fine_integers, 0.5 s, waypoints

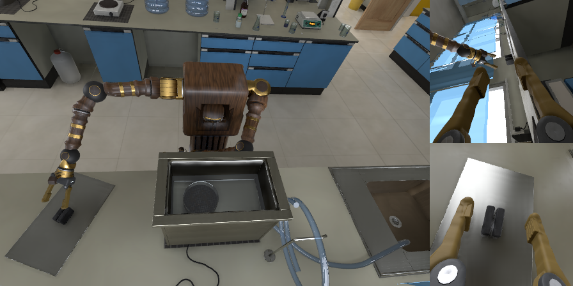R 523 -707 133, 75 -29 -59, -36 -93 0, 79. L 258 -277 33, 17 -99 0, 0 0 -100, 41. Camera 931 -139 1080, -60 13 -79, 8 99 10
52316,-70676,13272,26151,-4899,13268,7900,25820,-27651,3295,-1802,21337,-21343,4064

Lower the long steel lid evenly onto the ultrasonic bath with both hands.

52328,-70684,10276,26163,-4898,13257,7900,25827,-27595,329,-1809,21343,-21332,4063
